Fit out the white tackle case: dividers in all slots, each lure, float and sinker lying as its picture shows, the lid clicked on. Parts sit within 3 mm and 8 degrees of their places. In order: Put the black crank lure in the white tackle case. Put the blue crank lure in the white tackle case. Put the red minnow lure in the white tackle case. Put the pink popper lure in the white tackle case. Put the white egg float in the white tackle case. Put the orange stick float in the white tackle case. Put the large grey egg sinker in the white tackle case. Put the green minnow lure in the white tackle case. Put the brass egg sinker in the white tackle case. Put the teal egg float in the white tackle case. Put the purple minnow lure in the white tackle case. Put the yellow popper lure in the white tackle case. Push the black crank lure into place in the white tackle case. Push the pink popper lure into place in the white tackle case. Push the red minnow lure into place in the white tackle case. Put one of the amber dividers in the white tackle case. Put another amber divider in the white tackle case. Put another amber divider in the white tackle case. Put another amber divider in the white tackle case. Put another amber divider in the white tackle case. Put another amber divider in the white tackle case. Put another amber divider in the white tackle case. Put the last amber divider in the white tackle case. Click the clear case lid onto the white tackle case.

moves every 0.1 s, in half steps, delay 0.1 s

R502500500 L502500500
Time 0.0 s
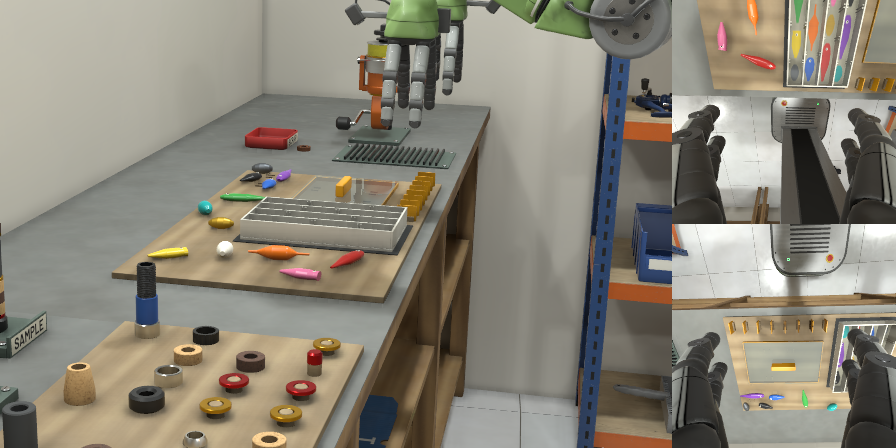C515 R543561695500600500480500402126t518426647i518574647m482574647r482426647e615526691 L526561624500600500520500598126t518574647i518426647m482426647r482574647e591526594

B501504506
B502513520
B504521534
B504523537
B503518527
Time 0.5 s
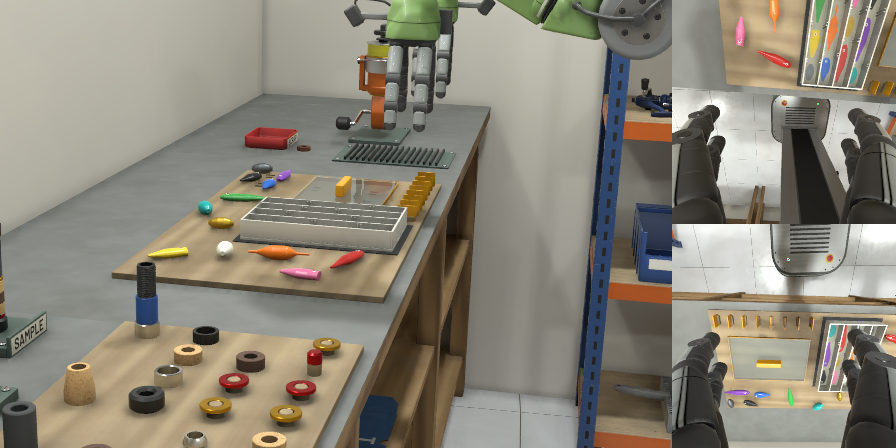C515 R535561679500600500489500401126t518426647i518574647m482574647r482426647e608526683 L524561606500600500511500599126t518574647i518426647m482426647r482574647e592526585

R501498496
L506496509
hold
hold
hold
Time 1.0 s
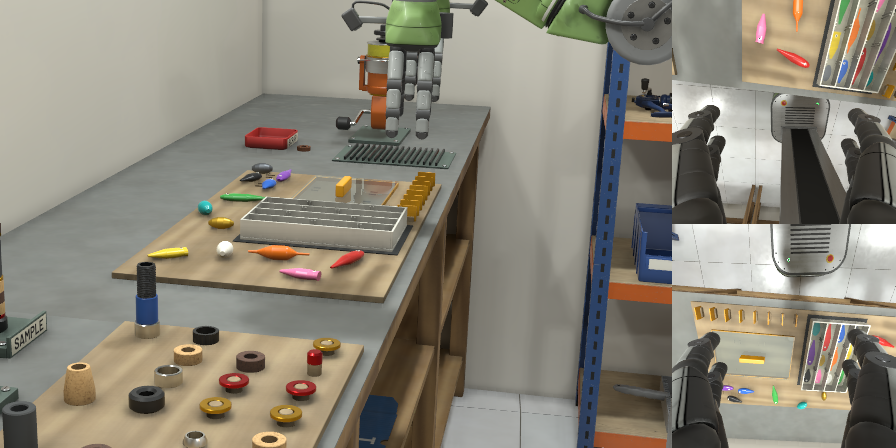C515 R535561680499600499489499401126t518426647i518574647m482574647r482426647e607526681 L525561607500600500510500599126t518574647i518426647m482426647r482574647e593526583

hold
hold
hold
hold
hold
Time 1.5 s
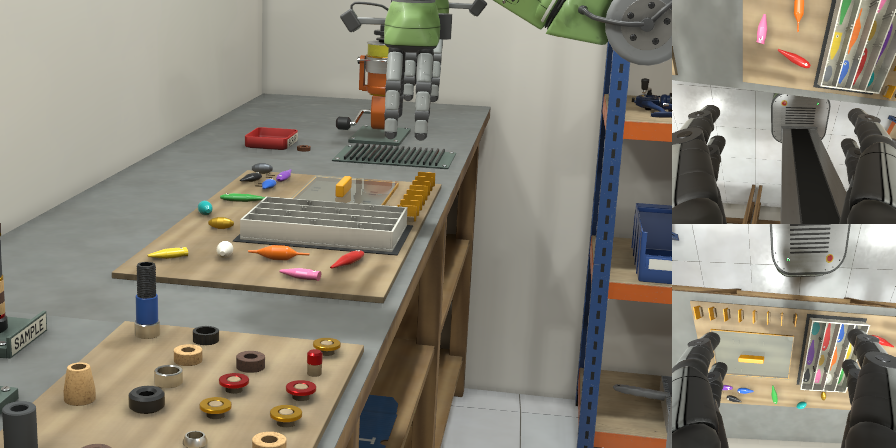C515 R534561677500600500490500401126t518426647i518574647m482574647r482426647e606526681 L524561604500600500510500599126t518574647i518426647m482426647r482574647e593526583

R503502505 L503500505
R502512500e500514500 L502512500e500514500
R500528498e500530500 L500530498e500530500
R500544498e500544500 L500544498e500542500
R500552498e500550500 L500552498e500550500
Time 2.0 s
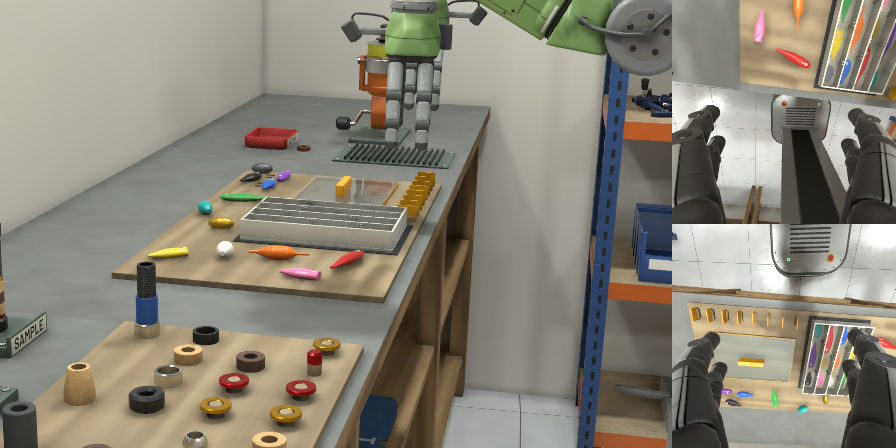C515 R534567678500600500490500401126t518426647i518574647m482574647r482426647e606532681 L525567605500600500510500599126t518574647i518426647m482426647r482574647e593532583

R500550500e500550500 L502550500e500550500
R502544500e500546500 L502544500e500546500
R502542500e500544500 L502542500e500544500
R502536500e500538500 L502536500e500540500
R502522498e498526502 L500522500e498528502
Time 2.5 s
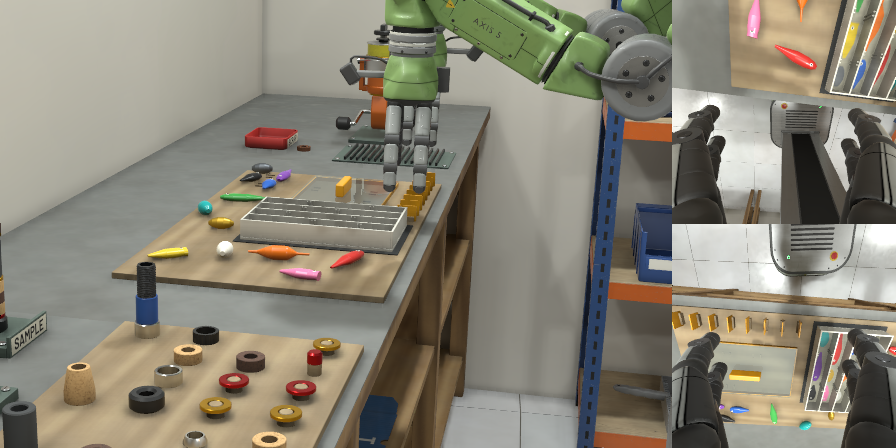C515 R534580678500600500490500401126t518426647i518574647m482574647r482426647e606545681 L525581605500600500510500599126t518574647i518426647m482426647r482574647e593545583

R502508498e500510500 Le500510500
Re500502500 L502502498e500502500
Le502500500
hold
hold
